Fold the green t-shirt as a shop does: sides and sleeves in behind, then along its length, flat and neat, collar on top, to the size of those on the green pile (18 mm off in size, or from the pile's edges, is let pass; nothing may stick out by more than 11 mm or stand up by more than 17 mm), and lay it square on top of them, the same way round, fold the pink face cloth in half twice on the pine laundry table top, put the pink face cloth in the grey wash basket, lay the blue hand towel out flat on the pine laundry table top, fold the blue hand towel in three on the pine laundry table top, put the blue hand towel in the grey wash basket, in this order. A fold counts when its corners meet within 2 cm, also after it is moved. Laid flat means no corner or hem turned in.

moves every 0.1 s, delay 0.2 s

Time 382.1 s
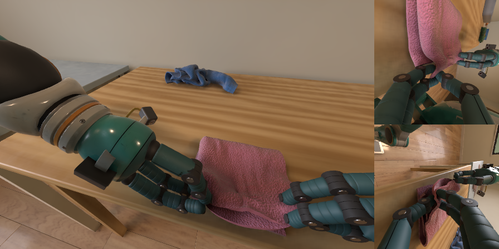C539 R533545263421557521444418514000t500491647i512507648m488508648e633471216 L504546270579557480556418486000t500506646i512490648m488498646e393476292 E514539

R500491503 L497491503
R501491503 L497491503
R501491503 L497491504
R501492503 L497492504
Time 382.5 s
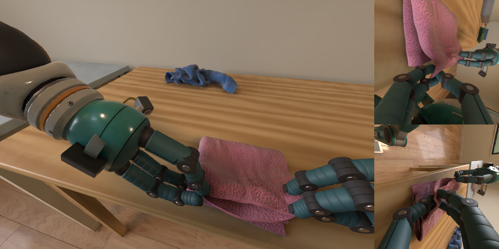C539 R534541264421557521444418514000t500491647i512507648m488508648e633469215 L503542271579557480555418485000t500506646i512490648m488498646e393470293 E514539

R501494502 L497494503
R501496502 L498496502
R501497501
L499499501
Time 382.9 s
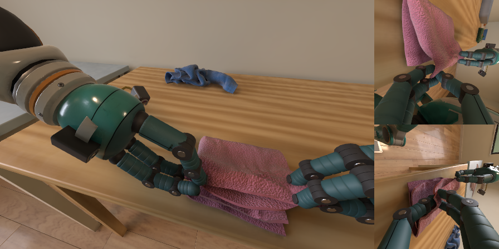C539 R534538265421557521444418514000t500492647i512508648m488507647e633467215 L502539272579557480555418485000t500506646i512491648m488498646e394464293 E514539

hold
hold
R501501500
R501503500 L500502501
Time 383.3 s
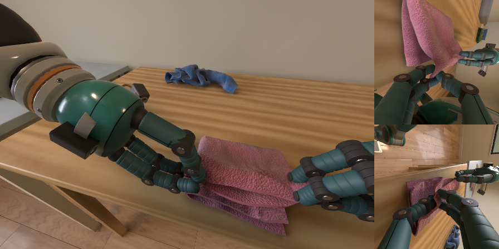C539 R534538265421557521444418514000t500492647i512508648m488507647e633467215 L502538272579557480555418486000t500506646i512491648m488498646e394464294 E514539

R500505499 L501504502
R499507498 L502506503
R499509498 L502507503
R500510498 L501508502
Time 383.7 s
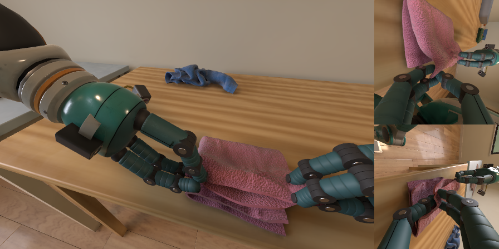C539 R533540265421557521444418514000t500492647i512508648m488507647e633468215 L503540273579557480555418485000t500506646i512491648m488498646e395464294 E514539

R500510498 L500508501
R499510497 L500508500
R499510497 L500509500
R500510497 L500509500
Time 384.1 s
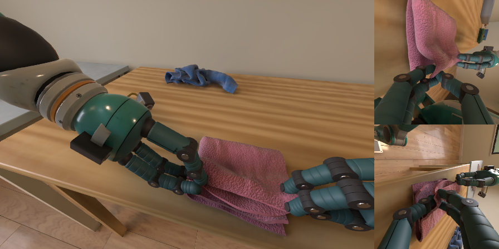C539 R533544264421557521444418514000t500492647i512508648m488507647e633471216 L503543274579557480555418485000t500506646i512491648m488498646e396467295 E514539

R500510497 L500508499
R500508498 L499507499
R500505498 L499506500
hold
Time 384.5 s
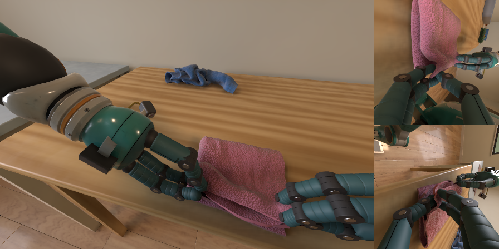C539 R533548263421557521445418514000t500492647i512508648m488507647e632474216 L503547273579557480556418486000t500506646i512491648m488498646e396471294 E514539

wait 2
Rt500510495i500491496m500492496
R499499500t500502497i500499497m500499498
R498498500t500493499i500507499m500508499
R498497500t500489500i500510499m500510500
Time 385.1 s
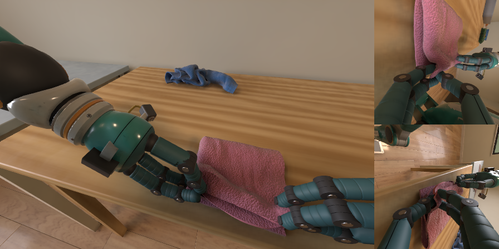C539 R533549263421557521444418514000t500492646i512508648m488508647e632474216 L503548273579557480556418485000t500506646i512491648m488498646e396472294 E514539

R498497501t500489500i500510500m500511500
R499497501t500493500m500507500e499496505
R498497500t500498500i500503500m500503500
hold
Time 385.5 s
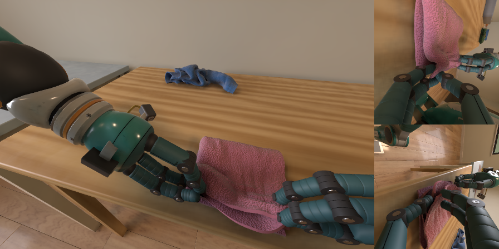C539 R532548263421557521444418514018t500481646i512517647m488517647e632473218 L503548273579557480556418486000t500506646i512491648m488498646e396472294 E514539

R502499500
R506500499
R509501498m500499500
R510501498
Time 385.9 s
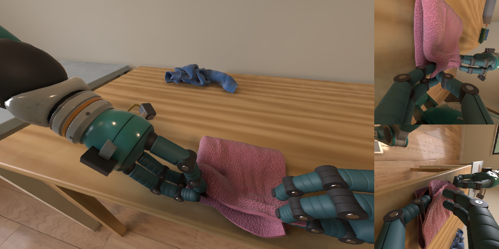C539 R532546263421557521444418514021t500481646i512518647m488519647e633472217 L503547273579557480556418485000t500506646i512491648m488498646e396471294 E514539

R510500497
R510499497
R509499497
R507499498
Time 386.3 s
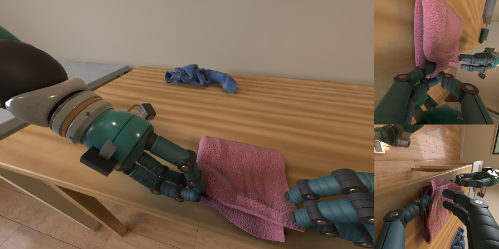C539 R537546262421557521444418514020t500481646i512518647m488518647e634473210 L503547273579557480556418486000t500506646i512491648m488498646e395471294 E514539

hold
hold
hold
R499498501501498499500
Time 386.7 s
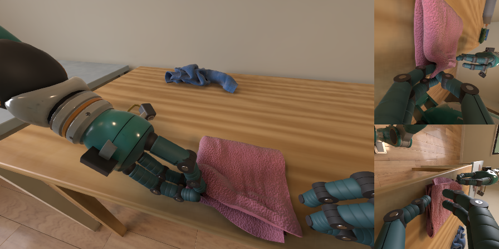C539 R539546261421557521445418514020t500481646i512518647m488518647e634472208 L503547273579557480556418485000t500506646i512491648m488498646e395472294 E514539

R498495502502497497500
R496493503503497495500
R495491505504496494500
R494489506505494492500 L500501500
